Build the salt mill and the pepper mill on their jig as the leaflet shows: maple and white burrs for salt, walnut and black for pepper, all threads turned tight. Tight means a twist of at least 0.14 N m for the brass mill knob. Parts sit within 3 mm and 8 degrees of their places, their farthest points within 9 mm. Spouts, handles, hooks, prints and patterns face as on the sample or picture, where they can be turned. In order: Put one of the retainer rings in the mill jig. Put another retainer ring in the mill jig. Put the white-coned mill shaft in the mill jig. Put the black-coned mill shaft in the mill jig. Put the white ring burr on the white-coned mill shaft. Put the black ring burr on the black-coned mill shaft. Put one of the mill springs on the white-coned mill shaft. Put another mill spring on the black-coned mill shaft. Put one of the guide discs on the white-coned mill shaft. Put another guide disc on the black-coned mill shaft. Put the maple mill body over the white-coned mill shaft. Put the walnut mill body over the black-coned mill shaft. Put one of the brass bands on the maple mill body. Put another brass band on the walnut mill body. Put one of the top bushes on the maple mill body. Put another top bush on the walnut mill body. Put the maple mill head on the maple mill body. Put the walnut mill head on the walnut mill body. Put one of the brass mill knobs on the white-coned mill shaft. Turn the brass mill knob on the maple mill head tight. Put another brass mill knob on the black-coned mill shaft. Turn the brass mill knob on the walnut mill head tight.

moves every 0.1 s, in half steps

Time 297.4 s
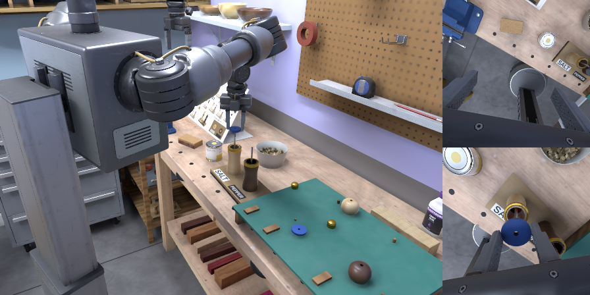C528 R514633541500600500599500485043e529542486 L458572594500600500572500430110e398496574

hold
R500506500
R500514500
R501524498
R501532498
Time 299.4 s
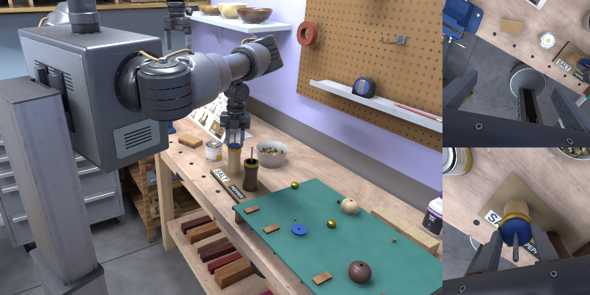C528 R514651542500600500599500485043e528555488 L458572595500600500572500430110e398496574

hold
hold
hold
hold
R500502500
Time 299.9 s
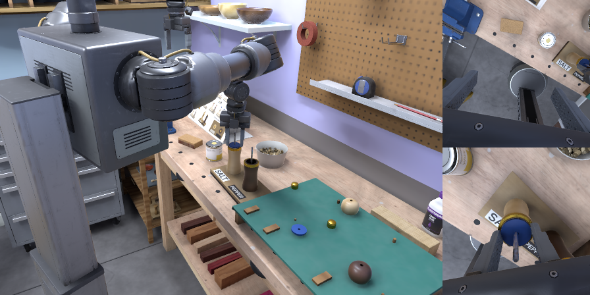C528 R514650541500600500599500485043e528554488 L458572594500600500572500430110e398496574

R500506500
R498506499
hold
hold
hold
R500500500500500500518
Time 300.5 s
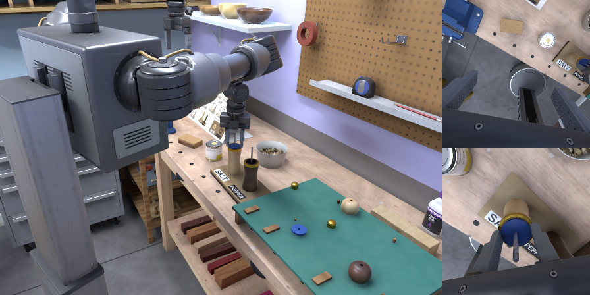C528 R514651541500600500599500485043e528555488 L458572594500600500572500430110e398496574

hold
hold
hold
hold
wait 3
R504490488500504500500
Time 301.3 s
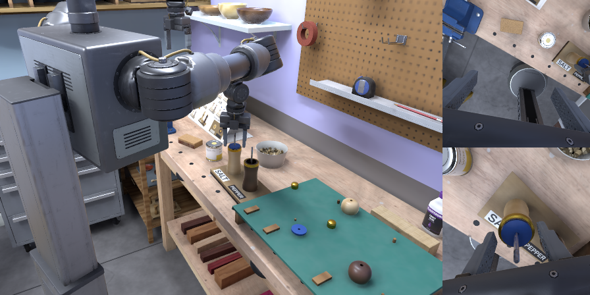C528 R514651542500600500599500485061e528555488 L458572594500600500572500430110e398496574

R509480474500508500500
R523476445500512500500
R538482419500514500500
R545490399500512503500
R547494393499510502500
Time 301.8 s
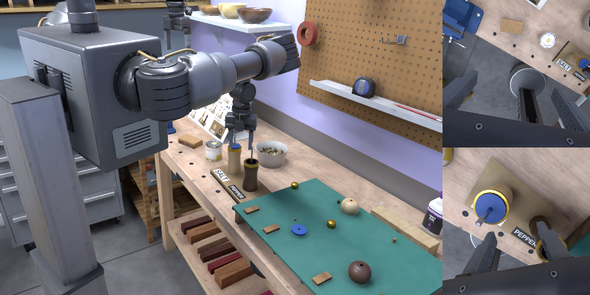C528 R520647528500600500597500476061e541551477 L457572594500600500572500430110e398496574

R547498390500508500500e571490411
R547500390500508500500e562488409
R547502390500510500500
R546504392499512502500
R548502391499512502500
